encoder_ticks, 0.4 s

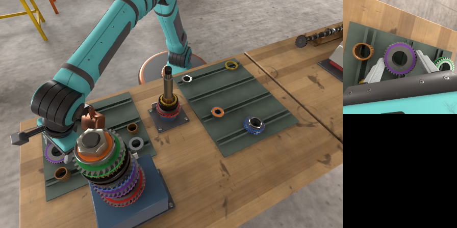R joints 42 25 75 -23 66 -159, 679 -661 31, -5 -43 -90, -82 -50 28, 76. Camera 1014 -424 559, -54 21 -82, 34 94 1
2526,2336,2901,1792,2798,237,76

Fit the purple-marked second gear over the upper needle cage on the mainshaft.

2512,2308,2867,1806,2852,222,68
